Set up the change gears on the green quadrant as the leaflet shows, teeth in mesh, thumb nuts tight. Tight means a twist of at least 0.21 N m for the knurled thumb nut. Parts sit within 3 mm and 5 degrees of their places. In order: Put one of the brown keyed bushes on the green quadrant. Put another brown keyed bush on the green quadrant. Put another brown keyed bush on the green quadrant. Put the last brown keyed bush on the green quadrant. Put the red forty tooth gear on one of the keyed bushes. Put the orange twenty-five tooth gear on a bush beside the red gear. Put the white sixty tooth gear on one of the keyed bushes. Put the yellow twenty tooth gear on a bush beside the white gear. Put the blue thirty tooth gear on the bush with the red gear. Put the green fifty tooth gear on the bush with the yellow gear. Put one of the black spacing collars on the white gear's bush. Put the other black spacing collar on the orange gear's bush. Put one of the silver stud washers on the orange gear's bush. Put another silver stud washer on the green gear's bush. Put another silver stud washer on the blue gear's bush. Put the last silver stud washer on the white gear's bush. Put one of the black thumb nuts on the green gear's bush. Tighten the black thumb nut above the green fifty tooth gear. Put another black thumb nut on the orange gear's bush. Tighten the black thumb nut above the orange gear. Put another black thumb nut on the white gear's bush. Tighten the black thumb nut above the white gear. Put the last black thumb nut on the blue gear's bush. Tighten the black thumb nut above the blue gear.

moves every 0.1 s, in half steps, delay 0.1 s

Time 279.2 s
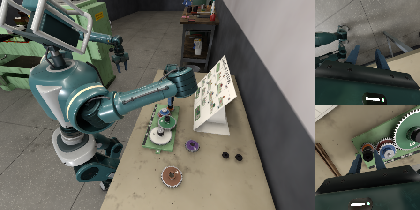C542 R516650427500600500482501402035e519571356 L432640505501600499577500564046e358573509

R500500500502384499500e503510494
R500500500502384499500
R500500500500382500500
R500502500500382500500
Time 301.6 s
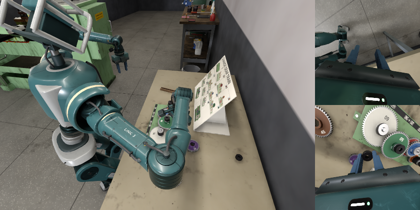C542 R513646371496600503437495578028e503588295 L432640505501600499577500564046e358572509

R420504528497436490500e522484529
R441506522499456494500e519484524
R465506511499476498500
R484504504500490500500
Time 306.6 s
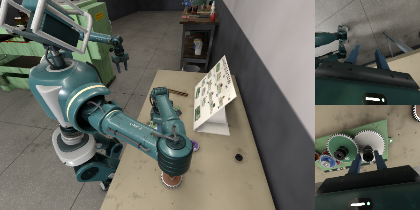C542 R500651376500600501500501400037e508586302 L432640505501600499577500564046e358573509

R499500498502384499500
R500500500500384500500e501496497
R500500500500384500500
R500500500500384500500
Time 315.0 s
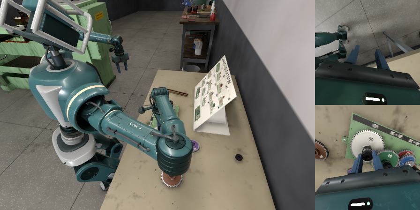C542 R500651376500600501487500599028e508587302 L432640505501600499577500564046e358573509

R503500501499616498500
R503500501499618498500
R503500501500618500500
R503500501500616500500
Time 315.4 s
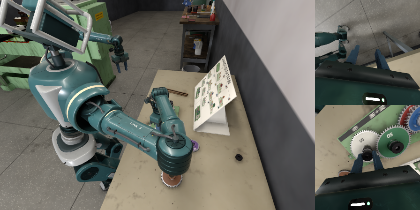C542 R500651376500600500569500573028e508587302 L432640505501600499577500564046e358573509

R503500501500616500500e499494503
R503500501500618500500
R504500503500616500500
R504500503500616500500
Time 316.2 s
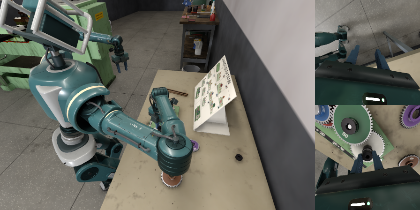C542 R499651376500600500558500418028e508587302 L432639505501600499577500564046e358573509

R504500503500618500500
R504500500500616500500
R504498500499616498500
R504498500499618498500e500496500
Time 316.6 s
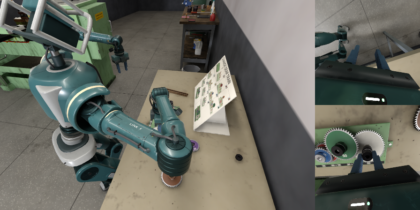C542 R499651376500600501473501404028e508587301 L432640505501600499577500564046e358573509

R504498500499618498500
R504498500499608498500
R504498500500568500500
R504498500500524500500
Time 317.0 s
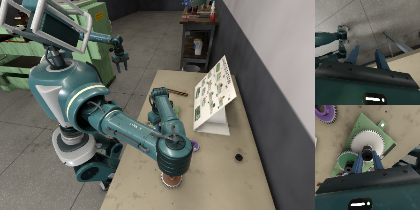C542 R499651376500600501411501454028e508587301 L432640505501600499577500564046e358573509

hold
hold
R504498500499450498510
R504498500499402498508e501494502
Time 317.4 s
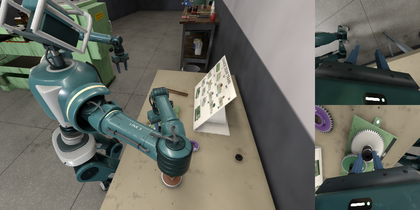C542 R499651376500600501411501454028e508587301 L432640505501600499577500564046e358573509

R502500499500384500500
R498500501500382500500
R498500501500384500500
R500500500500382500500
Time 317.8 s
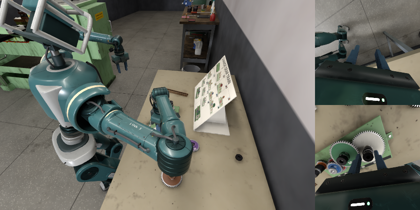C542 R500651376501600501478501402038e508587302 L432640505501600499577500564046e358573509

R500500500502382499500e496494497
R500500500502384499500
R500498500501384497500
R500500500500384500500
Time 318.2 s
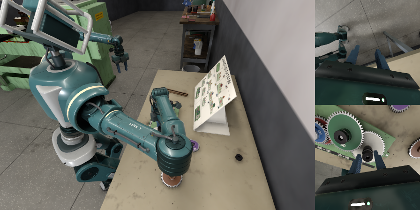C542 R500651376501600501562501422036e507587301 L432640505501600499577500564046e358573509

R500500500500384500500
R500500500500384500500
R500500500502384499500e498496501
R500500500502384499500
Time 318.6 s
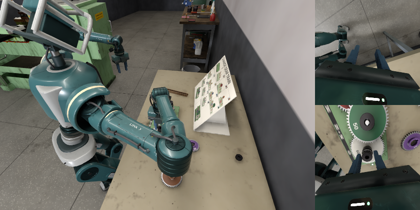C542 R500651376500600501600500498036e507587301 L432640505501600499577500564046e358573509

R500500500502382499500
R499502498499384498500
R500500500499384498500
R500500500500384500500e501494506
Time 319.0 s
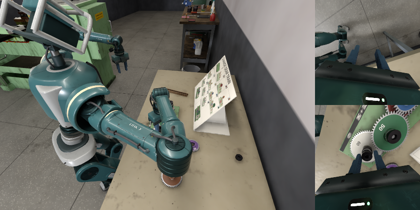C542 R500651376500600501564499576036e508587301 L432640505501600499577500564046e358573509

R500500500500384500500
R500500500500384500500
R500500500500384500500
R500500500500382500500
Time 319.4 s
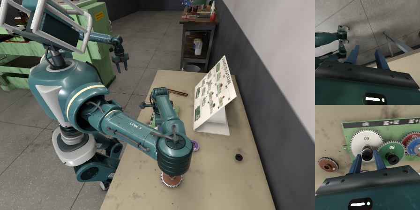C542 R500651376500600501482499598036e508587302 L432640505501600499577500564046e358573509

R500500500500384500500e501498502
R500502500502384499500
R500502500502384499500
R500502500500400500464e501494502
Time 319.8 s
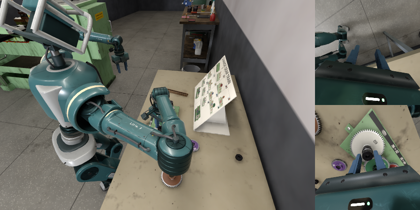C542 R500651376500600501412499548036e508587301 L432640505501600499577500564046e358573509

R500500500500482500500
R500500500500570500500
R503500501499610498500
R503498501498618501500
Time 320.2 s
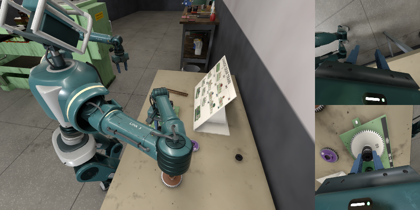C542 R500652376500600501415499553028e508586302 L432640505501600499577500564046e358573509

R503498501500618500500
R503498501500618500500e498496501
R503498501500616500500
R503498501500618500500
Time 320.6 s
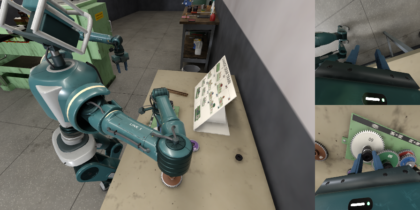C542 R500652376499600501487499599028e508586301 L432639505501600499577500564046e358573509

R503498501500618500500
R503498501498618501500
R503498501498616501500e501494506
R503498501500616500500
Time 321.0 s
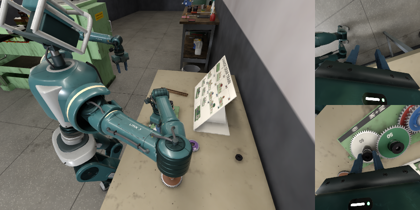C542 R500652376499600501569499573028e507587301 L432640505501600499577500564046e358573509

R504498503500618500500
R504498503498618501500
R504498503500618500500
R504498503500618500500e500496500
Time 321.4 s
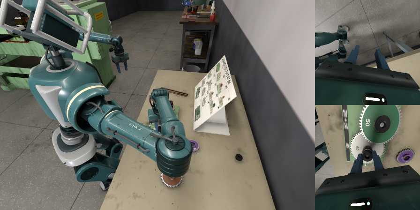C542 R500652376500600501600500493028e507587301 L432639505501600499577500564046e358573509

R504498503500618500500
R504498503500618500500
R504498503500618500500
R504498503500618500500
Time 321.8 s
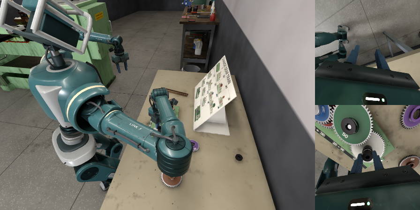C542 R499652376500600501557501418028e508587301 L432640505501600499577500564046e358573509

R505498502500618500500e500494504
R505498502500618500500
R505498502499618498500
R504498500499618498500
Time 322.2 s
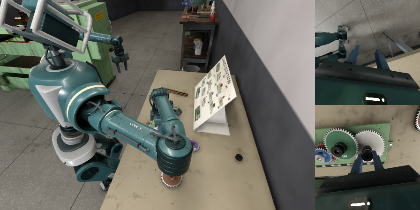C542 R499652376500600501473501404028e508587302 L432640505501600499577500564046e358573509

R504498500498618501500
R504498500498610501500e501494506
R504498500500568500500
R504496500500524500500
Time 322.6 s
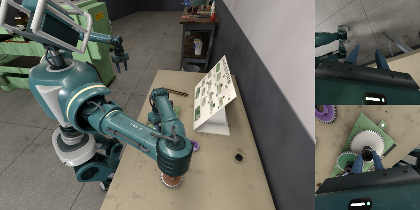C542 R499652376500600501411500454028e508587302 L432640505501600499577500564046e358573509

hold
hold
R503496501499452498510
R503496501499402498507
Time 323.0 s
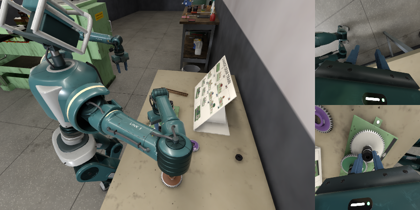C542 R500652376500600501411500454029e508587302 L432640505501600499577500564046e358573509

R502500499500384500500
R500500500502384499500
R500500500502384499500
R500500500500382500500e500494500
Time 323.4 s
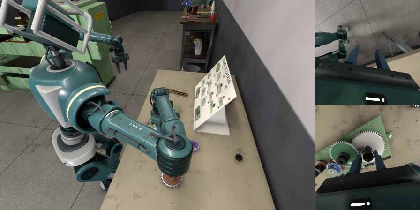C542 R500651376501600501478501402035e508587301 L432640505501600499577500564046e358573509

R500500500500384500500
R500500500502384499500
R500500500502384499500
R500500500502384499500
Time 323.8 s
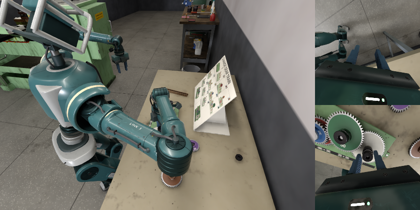C542 R500651376500600502562501421035e507587301 L432640505501600499577500564046e358573509

R500500500502384499500e498496501
R500500500500384500500
R498500501500382500500
R498500501502382499500
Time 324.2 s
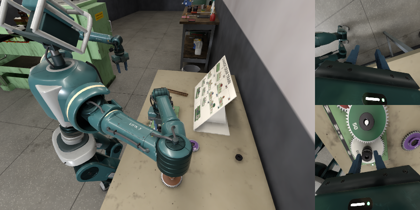C542 R500651376499600501600501498035e508587301 L432640505501600499577500564046e358572509

R500500500502384499500
R502500499502384499500e498494501
R500500500500384500500
R500500500500384500500
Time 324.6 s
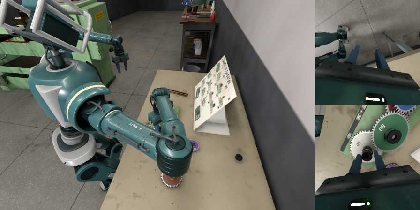C542 R500651376499600501565500576035e508586302 L432640505501600499577500564046e358573509

R500500500500384500500
R500500500502384499500
R500500500502384499500
R500500500500384500500e502494504
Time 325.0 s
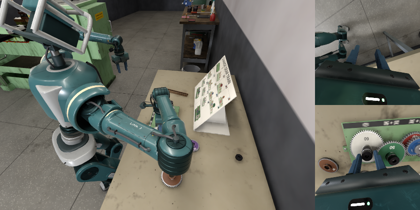C542 R500651376499600501482499598035e508587302 L432640505501600499577500564046e358573509

R502500499500384500500
R502500499502384499500
R500500500502382499500
R500500500500398500465
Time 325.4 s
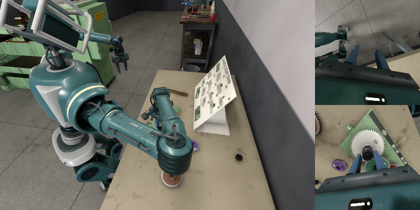C542 R500651376500600500412500548035e508587302 L432640505501600499577500564046e358573509

R500500500500478500500e500494504
R502500499499562498500
R503500501499602498500
R503500501500610500500
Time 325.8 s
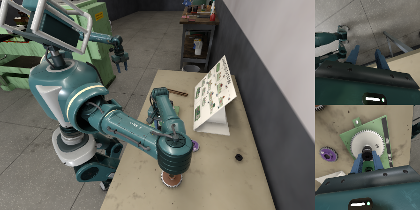C542 R500651376500600500413500549028e508586302 L432640505501600499577500564046e358573509

R503500501500610500500
R503500501498610501500
R503500501498610501500e500492500
R501500502500610500500
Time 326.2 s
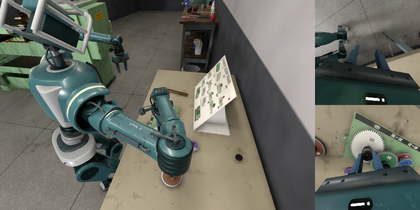C542 R500651376499600500477499597028e508586302 L432640505501600499577500564046e358573509

R501500502499610498500
R501500502498608501500
R501500502498608501500
R502500504498610501500
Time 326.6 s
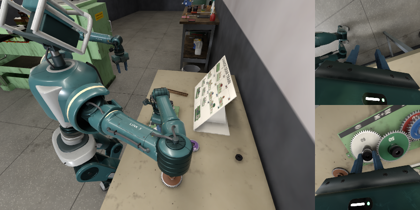C542 R500652376499600501555500583028e507587301 L432640505501600499577500564046e358573509

R502500504498610501500
R502500504500610500500e500494504
R502500504500610500500
R502500504500608500500
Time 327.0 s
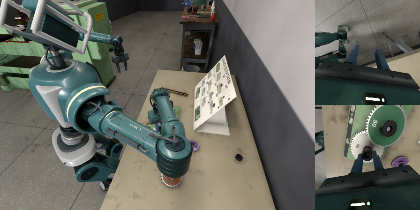C542 R500652376499600501599500516028e507587301 L432639505501600499577500564046e358572509

R503500505498608501500
R505500504498610501500
R505500504500610500500
R505498504502604499500e498496501
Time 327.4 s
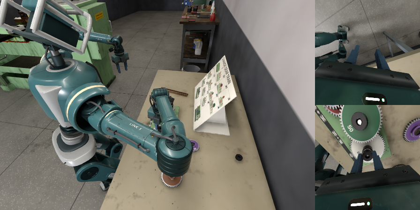C542 R499652376499600501580501440028e508587301 L432640505501600499577500564046e358573509

R503498501500568500500
hold
hold
hold
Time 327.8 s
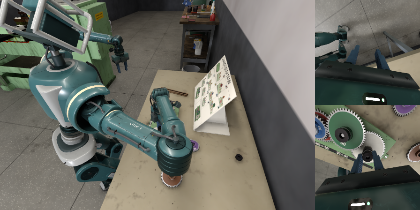C542 R500652376500600501551501414028e508587302 L432640505501600499577500564046e358573509

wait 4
R499498498500526500500
R499498498500546500500
R500498500500534500500
hold
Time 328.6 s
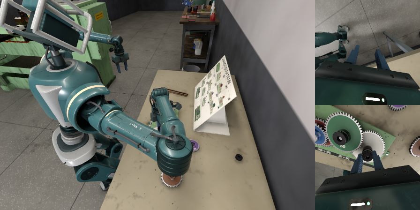C542 R500652376500600501533501406028e508587301 L432640505501600499577500564046e358573509

hold
R501498502500522500500
R501498502500542500500
R500498500500548500500
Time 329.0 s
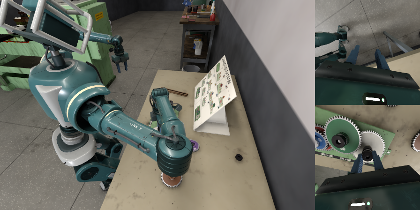C542 R500651376500600501521501402029e508587302 L432640505501600499577500564046e358573509

R498500501501546502500
R498500501501546502500
R498500501500544500500
R499500503500526500500
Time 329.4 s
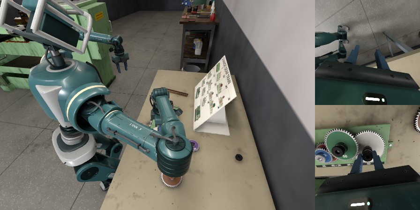C542 R500651376500600501486501401028e508587301 L432640505501600499577500564046e358573509

hold
R499500503
hold
R499500503502502499522
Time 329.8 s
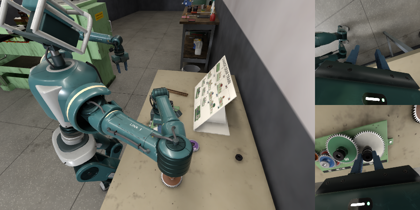C542 R500651376500600501480501402028e508587301 L432640505501600499577500564046e358573509

hold
hold
R499500498
hold
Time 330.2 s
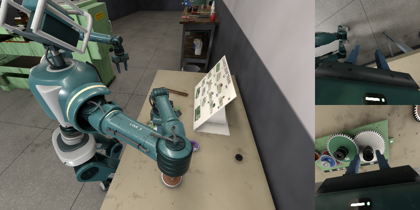C542 R500651376501600502479502402050e507587301 L432640505501600499577500564046e358573509

hold
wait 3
R503502501
hold
R500500500
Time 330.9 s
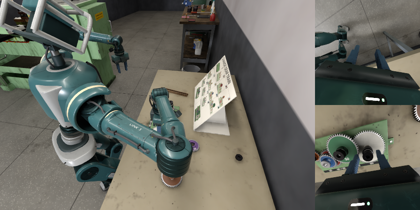C542 R500652376501600502479502402050e507587301 L432640505501600499577500564046e358573509

hold
hold
R500480500
R507460496500496500500
R541460483500474500500
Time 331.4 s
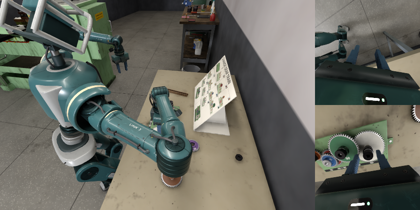C542 R501647376501600502480502402050e507587300 L432640505501600499577500564046e358573509

R580472467498452501500
R600486457498438501500
R606496452499432498500
R605500446499428498500
